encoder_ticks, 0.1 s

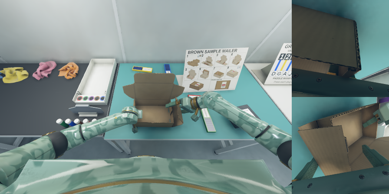R joints 23 45 -46 95 95 -60 42, 413 -170 88, 18 64 -75, 0 76 65, 110. L joints 29 21 -70 93 29 -86 95, 418 76 25, 50 0 -86, 1 100 1, 9. Torso joints 490. Base. Head 0 55. Camera 96 0 666, 57 0 -82, 0 -100 0
2313,2563,1521,3134,3133,1368,2522,110,2377,2282,1251,3106,2382,1065,3125,9,490,0,0,2048,2049,2674

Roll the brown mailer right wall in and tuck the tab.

2302,2551,1524,3178,3058,1411,2572,90,2375,2276,1243,3089,2356,1079,3133,6,489,0,0,2048,2050,2673
